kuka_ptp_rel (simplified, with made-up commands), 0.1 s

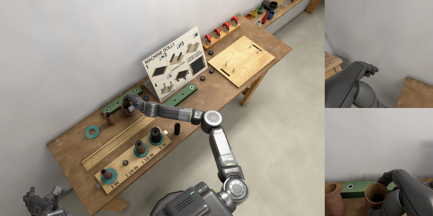R joints 89 27 -84 74 -134 44 -91, 722 -70 95, 31 51 -80, 94 -29 17, 51, tips 15 12 124, 24 78 125, 6 77 125, -10 41 64, -21 39 58. L joints 77 71 -23 125 -125 109 -88, 447 394 312, 54 -18 -82, -53 -83 -17, 96, tips 15 12 123, 21 -106 124, 4 -106 125, -13 -107 122, -28 -104 102. Torso joints 231. Base. Camera 99 62 1200, 40 -24 -89, -55 -83 -3

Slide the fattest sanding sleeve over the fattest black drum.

R: PTP_REL {A1 0.75, A2 0.11, A3 0.17, A4 0.25, A5 0.83, A6 0.63, A7 -0.46}
R: GRIP(34.9)
R: SET_thumb({thumb_x 0.0, thumb_y 0.9, thumb_z 0.0})
R: SET_ring({ring_x 0.0, ring_y 0.0, ring_z -1.7})
R: SET_little({little_x 0.3, little_y 1.0, little_z -1.8})
